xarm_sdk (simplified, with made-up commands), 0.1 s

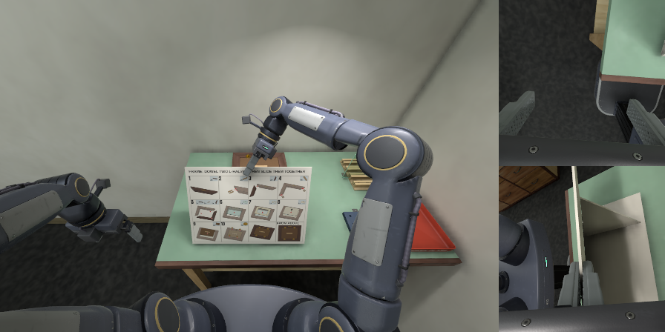R 465 8 1121, -43 50 -75, 87 -1 -50, 3. L 277 385 1042, 0 0 -100, 0 -100 0, 110. Base. Head 0 46. Camera 54 1 1573, 69 0 -72, 0 -100 0
right.set_servo_cartesian([464.7, 7.8, 1121.3, -146.6, -25.7, 73.7])
right.set_gripper_position(22)
left.set_servo_cartesian([276.9, 385.3, 1042.3, 179.9, 0.1, 0.0])
left.set_gripper_position(850)
base.move(0.0, 0.0, 0.0)
head.move(0.0, 45.9)

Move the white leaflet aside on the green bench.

right.set_servo_cartesian([466.8, 11.6, 1148.1, -146.5, -25.6, 72.1])
right.set_gripper_position(1)
left.set_servo_cartesian([276.7, 385.5, 1042.3, 180.0, 0.1, 0.0])
head.move(0.1, 45.9)
